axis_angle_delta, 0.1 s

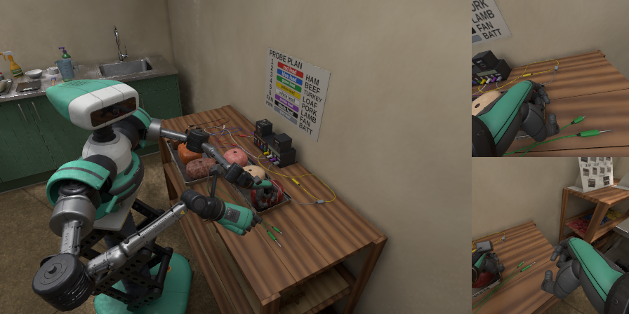R 540 -215 241, 18 56 -81, 94 -35 -3, 11, tips 17 28 106, 17 66 108, 6 44 74, -10 40 66, -21 39 60. L 635 -3 95, 31 -26 -92, -71 -70 -4, 12, tips 17 -28 107, 17 -66 108, 6 -43 74, -10 -40 66, -22 -39 59. Base. Camera 535 -826 905, -3 82 -57, 100 4 0

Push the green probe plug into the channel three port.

right position: 0.0 0.0 0.0; rotation: 0.92 0.07 0.39 0.1; gripper: 1.2; thumb: 0.0 0.0 0.0; index: 0.0 0.0 0.0; middle: 0.0 0.0 0.0; ring: 0.0 0.0 0.0; little: 0.0 0.0 0.0
left position: 0.9 -4.8 -2.1; rotation: 0.05 -1.00 0.00 0.5; gripper: 1.2; thumb: 0.0 0.0 0.0; index: 0.0 0.0 0.0; middle: 0.0 0.0 0.0; ring: 0.0 0.0 0.0; little: 0.0 0.0 0.0
base: 0.0 0.0 0.0
